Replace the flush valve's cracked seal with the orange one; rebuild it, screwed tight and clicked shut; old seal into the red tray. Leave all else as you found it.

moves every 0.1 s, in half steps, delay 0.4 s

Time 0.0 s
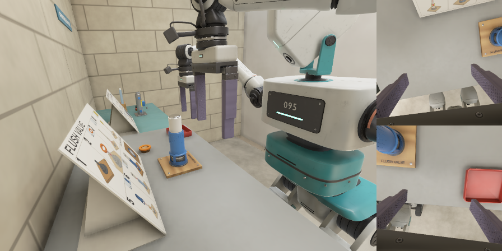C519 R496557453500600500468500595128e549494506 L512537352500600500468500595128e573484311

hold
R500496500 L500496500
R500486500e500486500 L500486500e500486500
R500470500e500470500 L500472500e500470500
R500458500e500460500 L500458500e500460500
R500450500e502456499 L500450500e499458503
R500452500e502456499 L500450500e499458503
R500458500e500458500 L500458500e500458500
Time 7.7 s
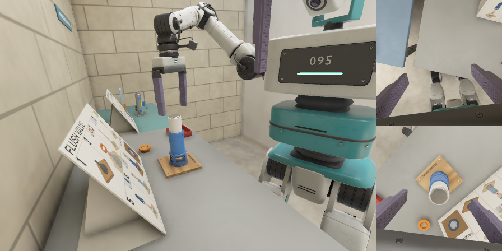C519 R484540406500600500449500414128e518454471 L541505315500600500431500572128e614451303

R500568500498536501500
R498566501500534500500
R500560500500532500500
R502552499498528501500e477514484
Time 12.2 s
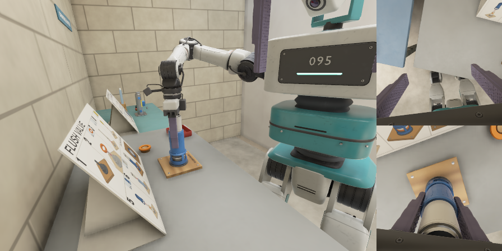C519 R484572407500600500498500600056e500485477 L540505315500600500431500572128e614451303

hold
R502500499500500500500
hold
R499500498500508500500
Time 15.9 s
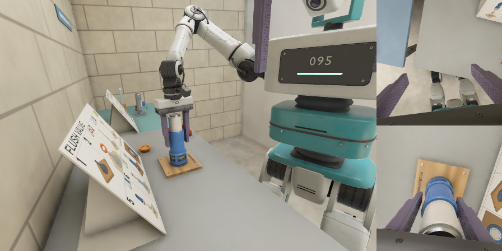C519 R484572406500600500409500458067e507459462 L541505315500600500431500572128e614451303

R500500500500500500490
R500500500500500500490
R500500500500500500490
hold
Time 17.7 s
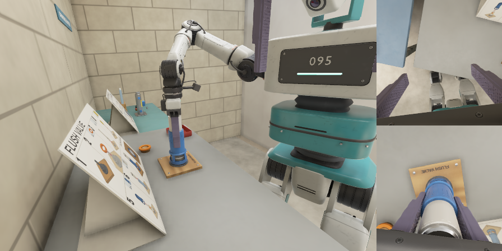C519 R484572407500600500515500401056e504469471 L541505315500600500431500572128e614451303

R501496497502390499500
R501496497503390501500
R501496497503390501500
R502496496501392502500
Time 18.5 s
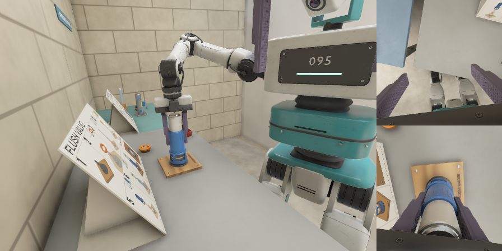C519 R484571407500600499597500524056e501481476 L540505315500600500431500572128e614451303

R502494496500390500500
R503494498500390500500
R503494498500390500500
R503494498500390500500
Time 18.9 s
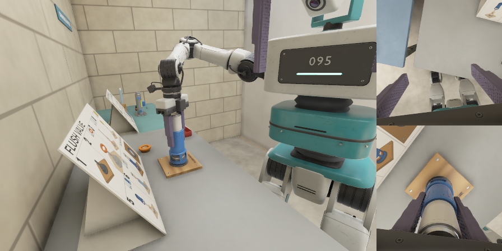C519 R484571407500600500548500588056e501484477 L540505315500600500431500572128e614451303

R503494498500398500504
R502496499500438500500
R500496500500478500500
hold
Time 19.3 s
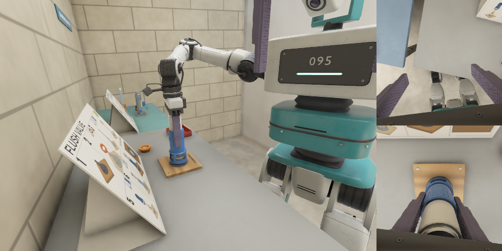C519 R484570406500600500467500594056e500486478 L541505315500600500431500572128e614451303

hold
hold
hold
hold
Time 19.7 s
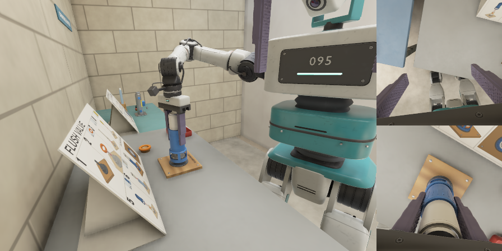C519 R484570406500600500433500575056e500486478 L541505315500600500431500572128e614451303

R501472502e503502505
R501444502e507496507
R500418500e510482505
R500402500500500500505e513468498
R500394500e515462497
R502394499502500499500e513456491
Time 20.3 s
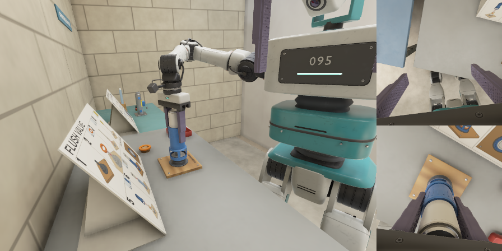C519 R484566406500600500434500575056e501487478 L541505315500600500431500572128e614451303

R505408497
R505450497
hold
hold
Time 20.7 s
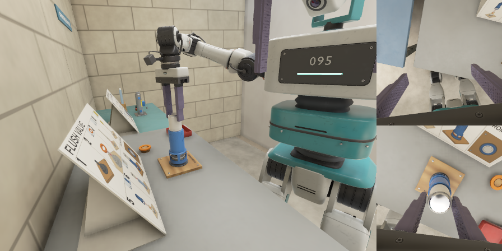C519 R484544406500600499434500575052e504481480 L541505315500600500431500572128e614451303

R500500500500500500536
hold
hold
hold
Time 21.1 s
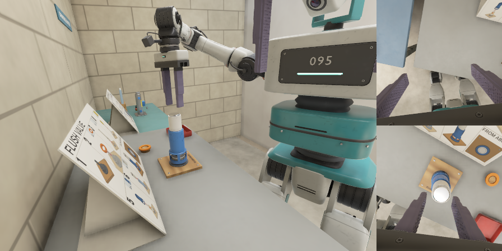C519 R485535406500600500434500575052e505475478 L541505315500600500431500572128e614451303

hold
hold
hold
hold
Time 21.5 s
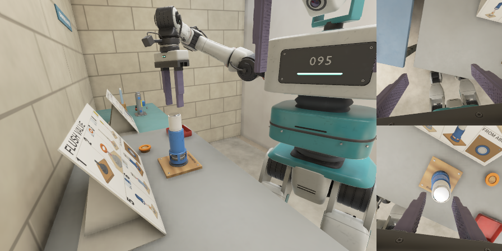C519 R485535406500600500434500575064e505475478 L541505315500600500431500572128e614451303

R497518502500500500492
R493540504
R493562504
R497580502
R500588500
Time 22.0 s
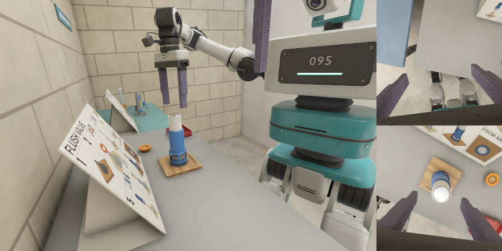C519 R485535406500600500434500575088e505475478 L541505315500600500431500572128e614451303

R500590500
R500584500
R502576499
R500558500
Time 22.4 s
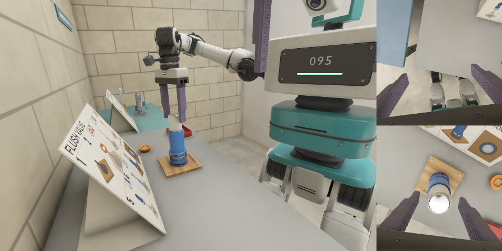C519 R484550407500600500434500575080e503481479 L541505315500600500431500572128e614451303

R500538500
R500518500
hold
hold
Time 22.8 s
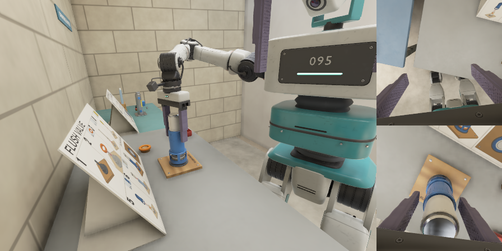C519 R484568407500600500434500575080e501486478 L541505315500600500431500572128e614451303

R500498500500500500472
hold
hold
hold
hold
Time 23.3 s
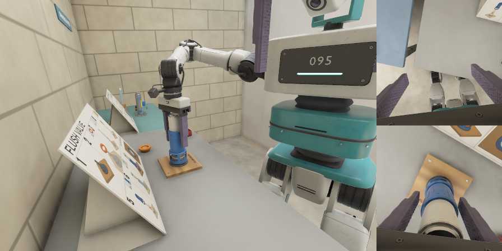C519 R484571407500600500434500575080e500487478 L541505315500600500431500572128e614451303

hold
hold
R500500500500500500494
hold
hold
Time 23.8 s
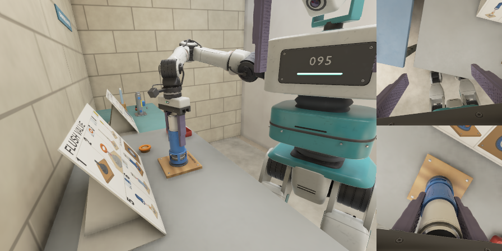C519 R484571407500600500434500575056e500487478 L541505315500600500431500572128e614451303

R500498500500500500490
R500494500500500500504
R500492500
R500490500
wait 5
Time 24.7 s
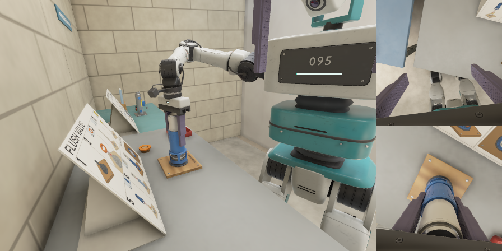C519 R484571407500600500434500575056e500487478 L540505315500600500431500572128e614451303

hold
R500472500
R500444500
R502416499
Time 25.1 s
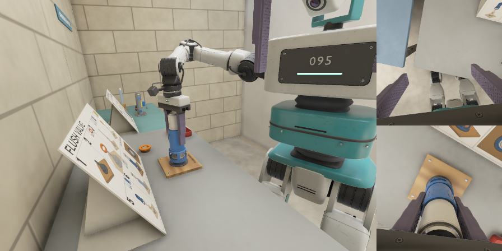C519 R484570407500600500434500575056e500487478 L541505315500600500431500572128e614451303

R500400500
R500394500
R502394499e512462492
R504394495
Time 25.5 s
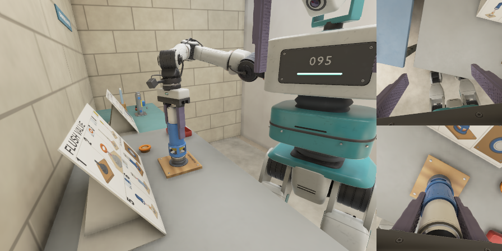C519 R484562407500600500434500575056e501486479 L541505315500600500431500572128e614451303

R511400491
R523420480
R537448469
R553484456
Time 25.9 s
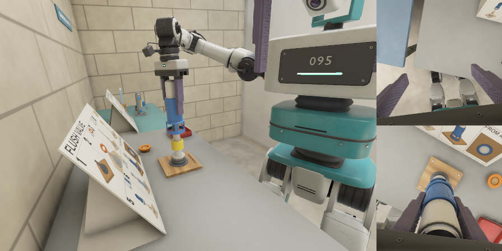C519 R484538406500600500434500575056e504479479 L541505315500600500431500572128e614451303

R563514447
R565540446
R563560447
R556578454
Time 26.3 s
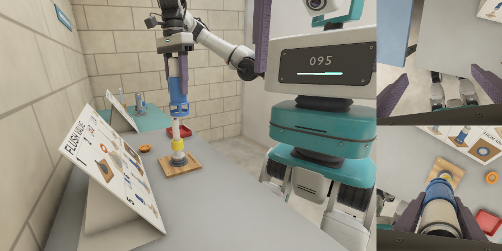C519 R491523401500600500434500575056e508467474 L541505315500600500431500572128e614451303

R545590463
R533598474
R521602481
R512606490
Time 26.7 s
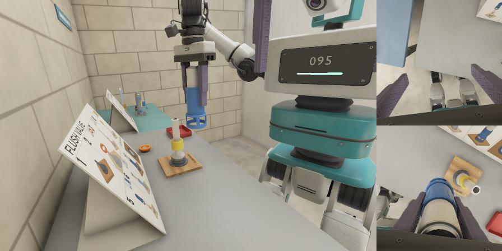C519 R505533390499600501434499575056e508460465 L541505315500600500431500572128e614451303

R504604495e463532462
R502594499e460544471
R500578500e469536475
R500552500
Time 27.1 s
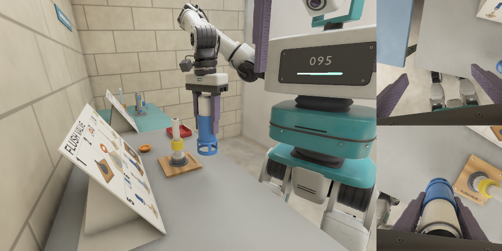C519 R511555385500600501434499575056e504459454 L541505315500600500431500572128e614451303

R500530500
R500514500
hold
hold
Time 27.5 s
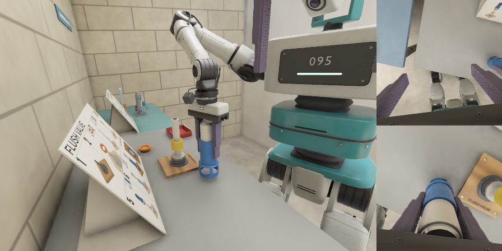C519 R512574384500600500434500575056e496466446 L541505315500600500431500572128e614451303

R500500500500500500520
hold
hold
hold
hold
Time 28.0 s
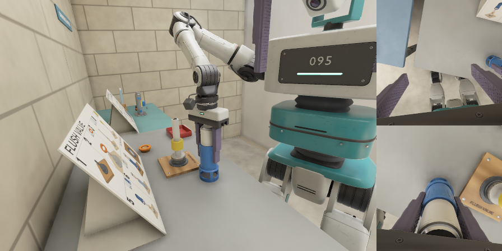C519 R512577384500600500434500575056e495467444 L541505315500600500431500572128e614451303

hold
R500496500
R500476500500504500500
R500450500500510500500
R500424500500514500500
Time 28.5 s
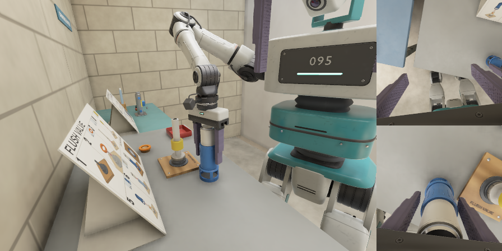C519 R512577384500600500434500575076e495467444 L541505315500600500431500572128e614451303

R500408500500516500500
R500402500500516500500
R501408502502518499500
R494426506502516499500
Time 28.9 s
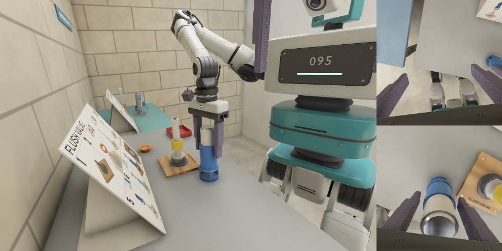C519 R512569384500600500438500578076e497465447 L541505315500600500431500572128e614451303

R484448513502514499474
R461470532502514499500
R439484549500516500500
R427492560500516500500
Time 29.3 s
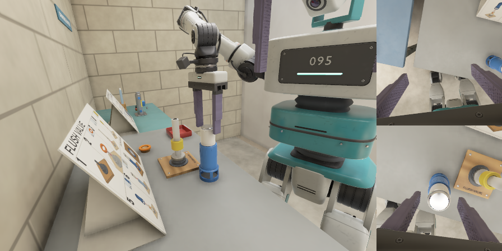C519 R511549384500600499448501585076e503460456 L541505315500600500431500572128e614451303

R423496565501518502500
R425502561504518502500
R432508557504516502500
R451522542503514501500
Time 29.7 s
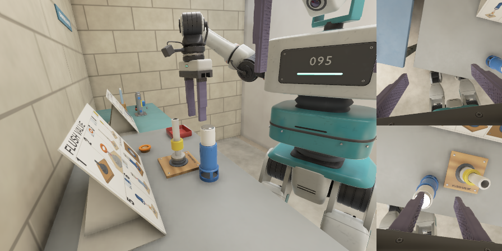C519 R502542392501600499458501591051e505464466 L541505315500600500431500572128e614451303

R472540523501514502500
R487560509502514503500
R495570503501514502500
R498562501501510502500
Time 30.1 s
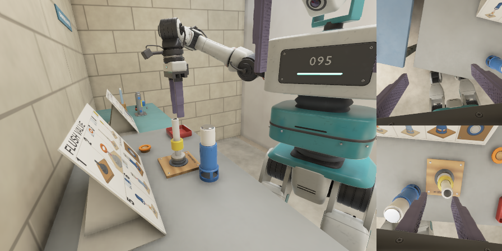C519 R486543405501600499470501595050e505475477 L541505315500600500431500572128e614451303

R500544500501506502500
R502522499
hold
hold
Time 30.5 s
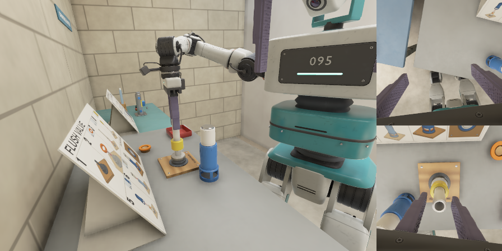C519 R484556407501600500480500598050e503481479 L541505315500600500431500572128e614451303

R498500501500500500460
R500500500500500500460
R500500500500500500460
R500498500500500500460
R500500500500500500475
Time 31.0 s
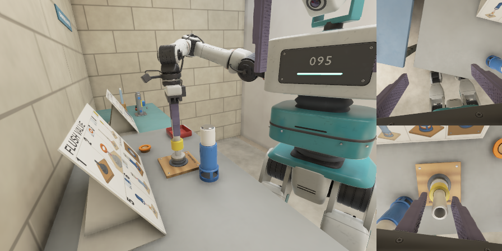C519 R484560406500600500481500598050e502482478 L541505315500600500431500572128e614451303

R500500500
hold
hold
hold
hold
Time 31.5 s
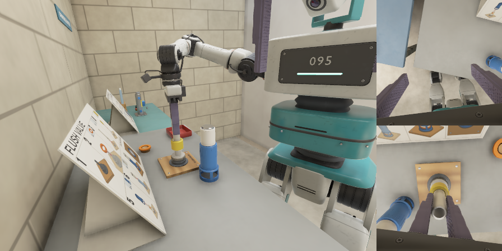C519 R484560406500600500482500598025e502482478 L541505315500600500431500572128e614451303

R500476500
R500452500
R501440497
R499440491500500500500
R497454471
R498472446
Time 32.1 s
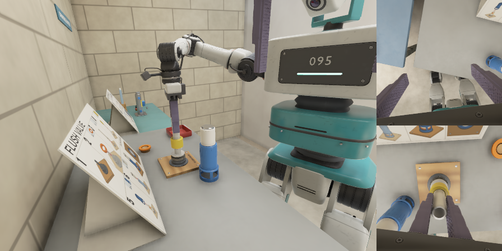C519 R484557406500600500482500598025e503481478 L541505315500600500431500572128e614451303

R497490423
R495506408
R496526407
R497546416
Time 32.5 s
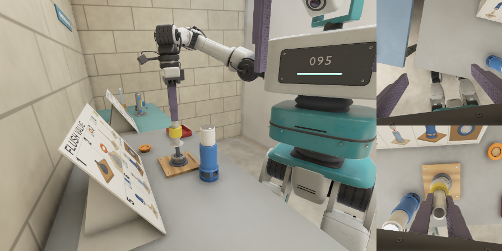C519 R484546402500600500482500598025e504474476 L541505315500600500431500572128e614451303

R498568435
R498580456
R497578478
R497566492
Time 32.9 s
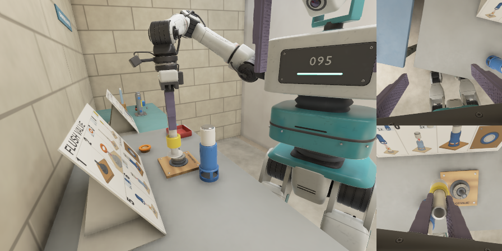C519 R483549383500600501481499598025e501463456 L541505315500600500431500572128e614451303

R499546498
R500528500
hold
hold
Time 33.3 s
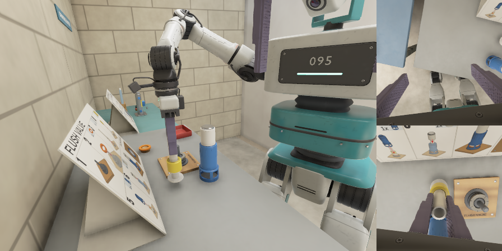C519 R483565375500600501482499598025e496466442 L541505315500600500431500572128e614451303

R500500500
hold
R500500500500500500521
hold
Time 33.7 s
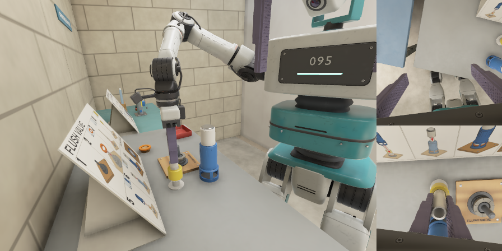C519 R483570374500600500482500598025e494468440 L541505315500600500431500572128e614451303

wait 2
R500496500
R500474500
R500448500
R499430503
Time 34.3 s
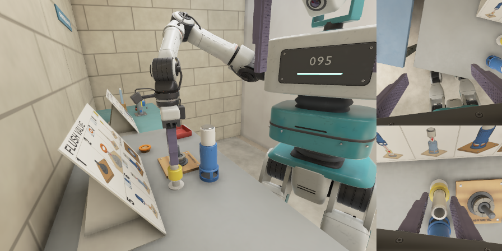C519 R483570374500600500482500598046e494468440 L541505315500600500431500572128e614451303

R500428507500500500526
R502446525
R502470551e509508558
R502492580
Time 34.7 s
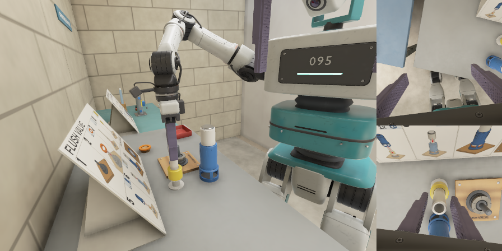C519 R483565374500600500482500598046e496466442 L541505315500600500431500572128e614451303

R502512599
R504536598
R504558586
R502578565
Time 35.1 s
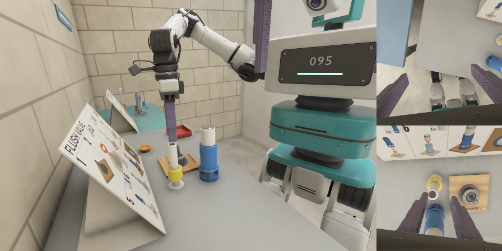C519 R483553380500600500482500598046e499464451 L541505315500600500431500572128e614451303

R502594544
R501600523
R501596509
R501574502
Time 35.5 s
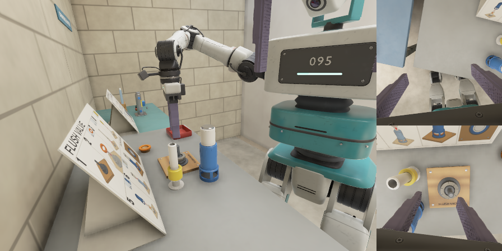C519 R484560400500600499481501598072e501476472 L541505315500600500431500572128e614451303

R500548500
R500524500
hold
hold
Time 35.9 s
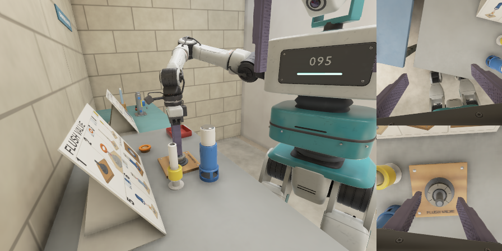C519 R484581406500600500482500598072e499485474 L541505315500600500431500572128e614451303

R500498500500500500460
R500500500500500500460
R500500500500500500460
hold
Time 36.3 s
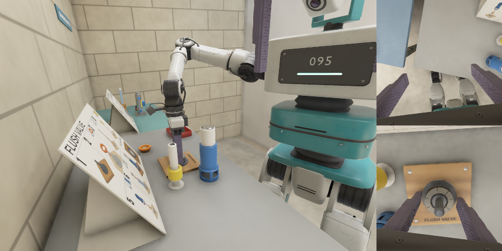C519 R484587407500600500482500598072e497485472 L541505315500600500431500572128e614451303

R500500500500500500460
R500500500500500500490
R500500500500500500490
R500500500500500500490
hold
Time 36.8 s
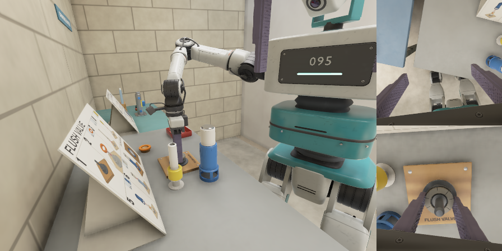C519 R484587407500600500482500598054e497485472 L541505315500600500431500572128e614451303

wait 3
R500472500500506500500
R498442501500512500500
R500428507500518500500
R501432516502520499500e520510535
R499456524502516499500e516534535
R498484530502512499500e512560537
R499496534502510499500e512602540
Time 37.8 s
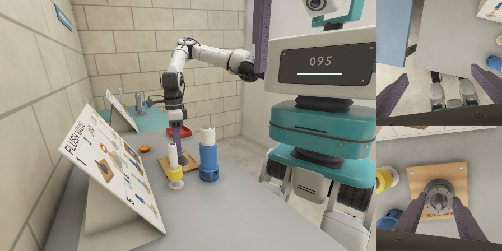C519 R484579407500600499488500599054e499485475 L541505315500600500431500572128e614451303

R500498526e510576527 Le498498501
R503500522503504501500e517458511
R501502545503510501500e542370513
R498504570500518500500e565372519
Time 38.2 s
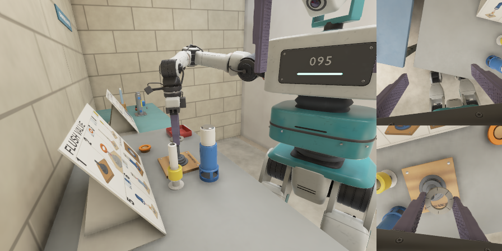C519 R484571412500600500499500600054e503493483 L541505315500600500431500572128e614451303

R495508587498522501500
R497512598500524500500
R500514605500524500500
R498514611502526499500
